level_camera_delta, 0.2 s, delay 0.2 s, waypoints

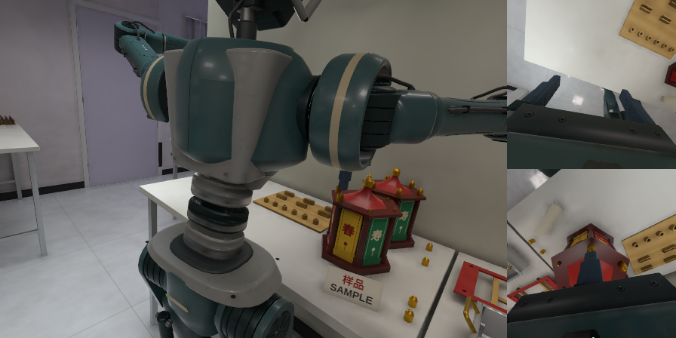R 278 228 717, 0 100 1, -51 -1 86, 0. L -134 83 1049, 1 100 0, 81 -1 -58, 110. Base. Camera 463, 2 27 96, 100 -9 0

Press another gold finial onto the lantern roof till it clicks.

R500510500499500500500 L500500500500500502500 B500500500
